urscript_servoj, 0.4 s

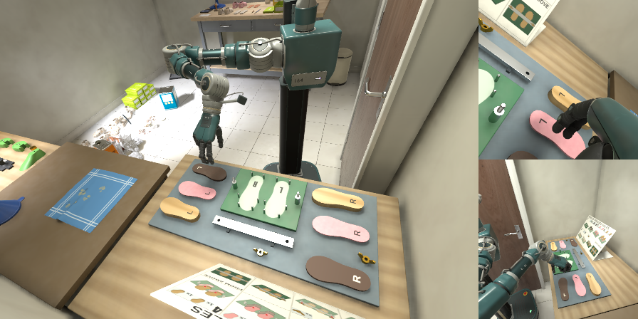R joints 65 97 -63 135 59 -72 67, 409 -353 129, 0 -1 -100, 92 -38 0, 68, tips 15 5 124, 24 86 126, 6 89 125, -10 40 66, -22 39 60. Torso joints 611. Base. Camera 976 -195 647, -71 -10 -70, -2 99 -12
servoj([1.1276, 1.6945, -1.1035, 2.3538, 1.0339, -1.2632, 1.1620])
rq_move(76)
set_thumb([0.015, 0.005, 0.124])
set_index([0.024, 0.086, 0.126])
set_middle([0.006, 0.089, 0.125])
set_ring([-0.010, 0.040, 0.066])
set_little([-0.022, 0.039, 0.060])
set_torso([0.611])
set_base([0.000, 0.000, 0.0000])

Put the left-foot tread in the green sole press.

servoj([1.0644, 1.8866, -1.2118, 2.3532, 0.9884, -1.0270, 1.1338])
rq_move(137)
set_thumb([0.015, 0.018, 0.124])
set_index([0.023, 0.081, 0.126])
set_middle([0.006, 0.083, 0.125])
set_ring([-0.010, 0.040, 0.065])
set_little([-0.021, 0.039, 0.059])
set_base([0.000, 0.000, 0.0003])
